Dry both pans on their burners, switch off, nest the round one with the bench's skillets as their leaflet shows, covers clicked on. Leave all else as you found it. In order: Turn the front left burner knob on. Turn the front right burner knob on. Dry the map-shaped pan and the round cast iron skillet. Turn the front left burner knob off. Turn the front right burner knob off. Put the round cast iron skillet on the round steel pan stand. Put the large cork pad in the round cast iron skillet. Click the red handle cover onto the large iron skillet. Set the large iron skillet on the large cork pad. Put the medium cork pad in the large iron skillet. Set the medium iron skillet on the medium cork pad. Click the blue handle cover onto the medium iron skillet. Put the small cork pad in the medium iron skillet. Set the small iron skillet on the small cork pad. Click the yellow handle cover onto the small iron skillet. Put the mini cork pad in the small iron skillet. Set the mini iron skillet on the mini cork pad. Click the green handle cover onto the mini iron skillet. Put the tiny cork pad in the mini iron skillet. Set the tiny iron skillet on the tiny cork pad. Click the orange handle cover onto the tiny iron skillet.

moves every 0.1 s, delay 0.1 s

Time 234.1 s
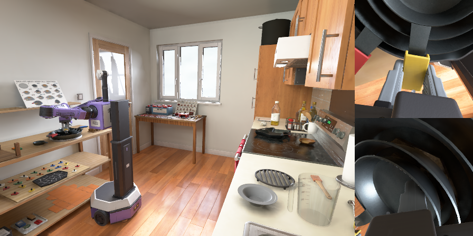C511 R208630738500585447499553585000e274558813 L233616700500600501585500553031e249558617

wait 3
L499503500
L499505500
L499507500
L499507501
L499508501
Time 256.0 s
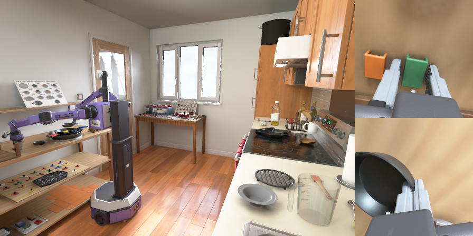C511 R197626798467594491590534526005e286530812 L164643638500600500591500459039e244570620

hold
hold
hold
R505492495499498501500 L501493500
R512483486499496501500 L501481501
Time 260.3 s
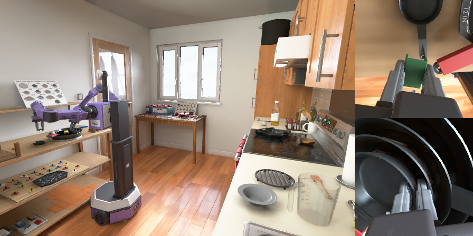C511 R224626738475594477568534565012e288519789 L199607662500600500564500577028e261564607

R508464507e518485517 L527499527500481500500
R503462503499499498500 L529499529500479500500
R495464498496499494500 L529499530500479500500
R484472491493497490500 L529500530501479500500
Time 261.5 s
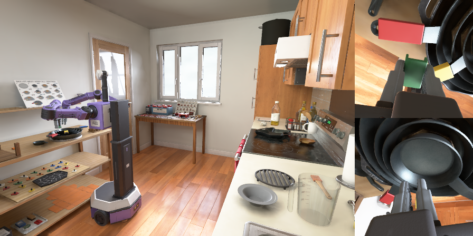C511 R210609730508588453572527563012e275539797 L224607688500600500503500600028e256560610

R495517496497499497500
L508500508
L503499503500498500500
hold
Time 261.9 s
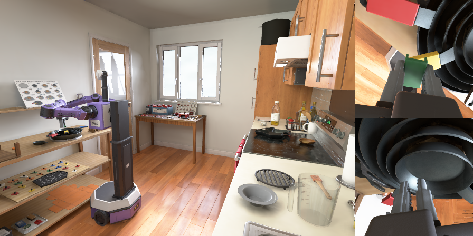C511 R207614728514585449573526563012e272547794 L231607694501600500488500599028e254557613

hold
hold
L500500500
hold
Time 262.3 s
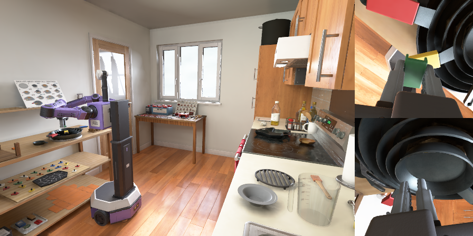C511 R207615728514585449573526563012e271547794 L231607694500600500487500599028e253557613

hold
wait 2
R500509500500500500488 L506501521
R500518500 L513502542
R499524500 L518502559
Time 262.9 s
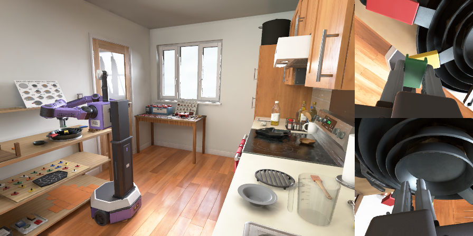C511 R207615728514585449573526563000e271548794 L231607695501600500487500599028e253556614

R499524502 L520503567e460473557
R499521501 L522503569
R500518500 L523503567
R501515499 L521505561e474485561
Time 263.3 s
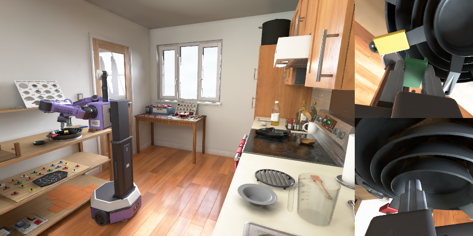C511 R206623728514585449573526563000e270552793 L237608716500600499487501599028e238545636

R500512499 L518509552
R501510499 L512516536
R500509499 L507520521
L503517509
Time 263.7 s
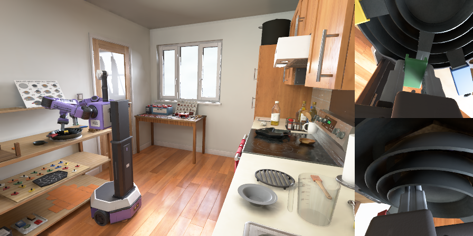C511 R207626728514585449573526563000e270553793 L242610731500600499487501599028e233543649

L500511503
L499505501
R501508499500500500500
hold
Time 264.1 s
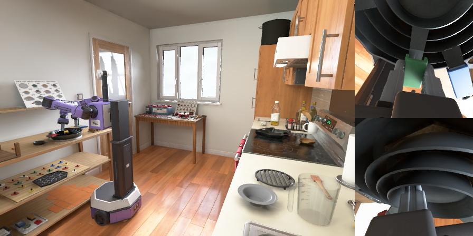C511 R206626728513585448573527563000e270554793 L243615733500600500487500599028e232544651

hold
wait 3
L498500500
L497501500
hold
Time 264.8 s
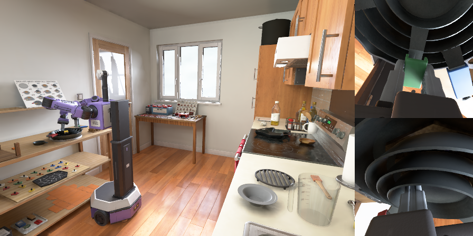C511 R207626728513585448573528563000e270553793 L243615733500600500488500599028e232544651

hold
L498500500
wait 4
L499503500
L499506499
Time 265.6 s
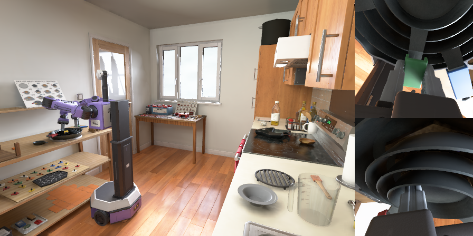C511 R207626728513585448573528563000e270553793 L243615733500600500487500599028e232544651

L500508499
L500508499
L499508500
L499508500
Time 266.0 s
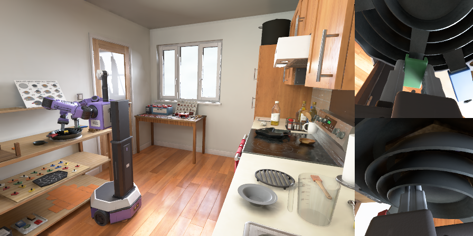C511 R207626728513585448573528563000e270553793 L243617733500600500487500599028e232545651

hold
hold
hold
hold
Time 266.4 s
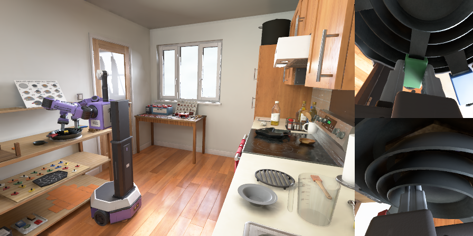C511 R207626728513584448573528563000e270553793 L243618733500600500487500599028e231546652

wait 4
L498504500e498506499
L498507500
L498509500
L499510500
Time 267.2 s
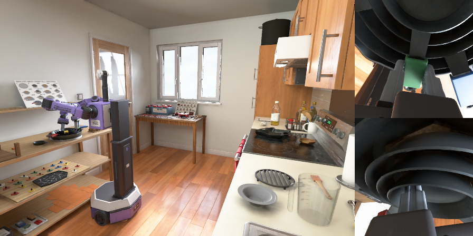C511 R207626728513584448573528563000e270553793 L243620733500600500488500599028e231547651

L499511500
L499513500
hold
hold
